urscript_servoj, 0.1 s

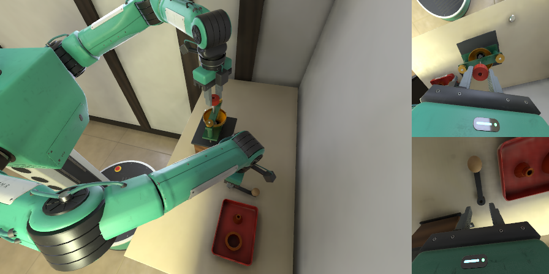R joints 100 14 -119 60 -61 76 57, 723 -102 861, -12 4 -99, -32 -95 0, 42. L joints 110 21 -96 77 108 -95 15, 656 78 1069, -1 0 -100, 66 75 -1, 35. Torso joints 554. Base. Camera 688 -379 1474, -9 60 -80, 100 7 -6
servoj([1.7488, 0.2378, -2.0758, 1.0471, -1.0647, 1.3298, 0.9999]) # right
rq_move(157) # right
servoj([1.9179, 0.3607, -1.6782, 1.3396, 1.8861, -1.6623, 0.2585]) # left
rq_move(174) # left
set_torso([0.554])
set_base([0.000, 0.000, 0.0000])

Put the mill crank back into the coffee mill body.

servoj([1.9113, 0.3630, -1.6794, 1.3468, 1.8811, -1.6555, 0.2623]) # left
rq_move(196) # left
set_base([0.000, 0.000, -0.0004])
